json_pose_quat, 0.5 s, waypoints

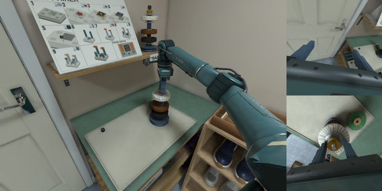R 590 -392 227, 0 1 -100, 90 -44 0, 47. L 354 430 428, 86 -16 -48, -16 -99 5, 110. Base. Head -27 32. Camera 109 -40 553, 76 -38 -53, -45 -89 0
{"right": {"position": [0.590, -0.392, 0.227], "rotation": [0.001, -0.849, -0.529, -0.003], "gripper": 0.047}, "left": {"position": [0.354, 0.430, 0.428], "rotation": [0.063, 0.857, -0.053, 0.508], "gripper": 0.110}, "base": [0.000, 0.000, 0.000], "head": [-0.464, 0.563]}

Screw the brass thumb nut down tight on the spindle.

{"right": {"position": [0.590, -0.391, 0.226], "rotation": [-0.001, -0.558, -0.830, -0.005]}, "left": {"position": [0.355, 0.430, 0.428], "rotation": [0.063, 0.858, -0.053, 0.508]}}
